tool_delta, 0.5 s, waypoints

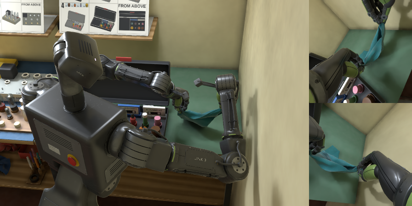R 234 977 1160, 0 100 1, 29 -1 96, 0, tips 16 46 121, 20 57 125, 4 54 124, -13 52 122, -28 54 109. L 69 1020 1194, 0 100 -1, -64 -1 -77, 0, tips 17 -44 122, 22 -58 125, 4 -54 124, -12 -53 122, -28 -54 109. Base. Camera 1953, -2 63 77, 100 4 0

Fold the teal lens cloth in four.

R500503493500500500500t501511495i500490496m501498499r500500500l500500500 L498500491500500501500t500487494i499510496m500503499r500499500l500499500 B500500500
